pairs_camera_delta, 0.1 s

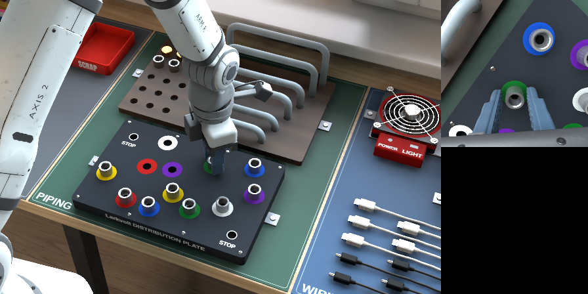R -12 22 1205, 1 67 74, 35 69 -63, 30. Camera 939, -1 -67 -74

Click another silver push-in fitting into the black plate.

position x=+0 y=-8 z=-9 rotation rx=+0.0 ry=-0.1 rz=+0.0
